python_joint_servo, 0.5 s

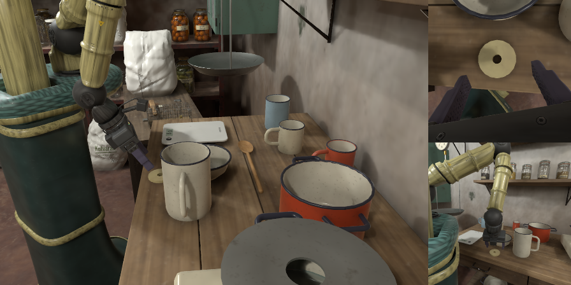R joints 97 53 -21 140 -73 -48 -10, 27 -332 70, 43 -25 -87, -50 -87 0, 80. Torso joints 766. Camera -470 -1008 508, 68 59 -44, 65 -76 -2
arm.servo_j([1.687, 0.918, -0.362, 2.442, -1.271, -0.836, -0.183])
arm.gripper.move(0.080)
torso.move(0.766)

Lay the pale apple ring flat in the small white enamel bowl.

arm.servo_j([1.609, 1.070, -0.298, 2.383, -1.071, -0.872, -0.259])
